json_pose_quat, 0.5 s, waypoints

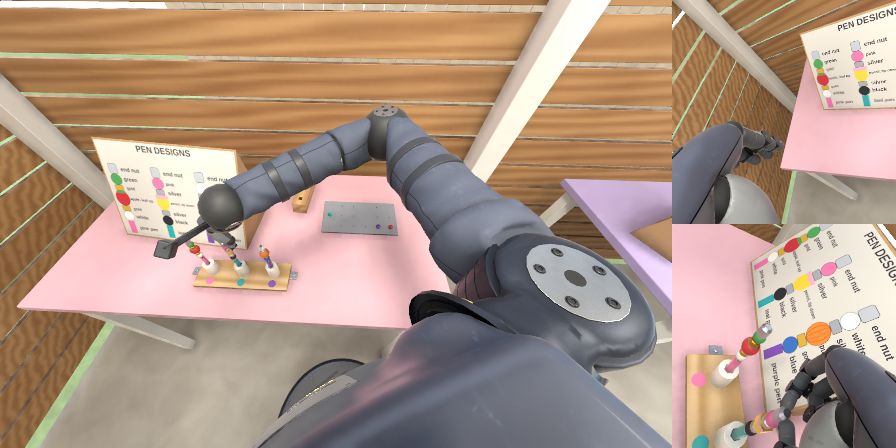R 514 12 157, 0 0 -100, 96 27 0, 1, tips 14 35 106, 19 57 108, 6 45 63, -10 43 56, -22 42 51. L 445 353 442, 0 0 -100, -100 0 0, 96, tips 15 12 123, 21 -106 124, 4 -106 125, -13 -107 122, -28 -104 102. Base. Head -34 52. Camera 113 -43 621, 51 -35 -79, -56 -83 0
{"right": {"position": [0.514, 0.012, 0.157], "rotation": [0.001, -0.604, -0.797, 0.001], "gripper": 0.001, "thumb": [0.014, 0.035, 0.106], "index": [0.019, 0.057, 0.108], "middle": [0.006, 0.045, 0.063], "ring": [-0.010, 0.043, 0.056], "little": [-0.022, 0.042, 0.051]}, "left": {"position": [0.445, 0.353, 0.442], "rotation": [0.001, 0.707, -0.707, 0.000], "gripper": 0.096, "thumb": [0.015, 0.012, 0.123], "index": [0.021, -0.106, 0.124], "middle": [0.004, -0.106, 0.125], "ring": [-0.013, -0.107, 0.122], "little": [-0.028, -0.104, 0.102]}, "base": [0.000, 0.000, 0.000], "head": [-0.595, 0.904]}

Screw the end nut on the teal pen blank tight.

{"right": {"position": [0.514, 0.013, 0.157], "rotation": [-0.002, -0.699, -0.715, -0.001], "gripper": 0.000, "thumb": [0.023, 0.059, 0.089], "index": [0.023, 0.036, 0.092], "ring": [-0.011, 0.043, 0.056], "little": [-0.021, 0.042, 0.051]}, "left": {"position": [0.445, 0.354, 0.441]}}
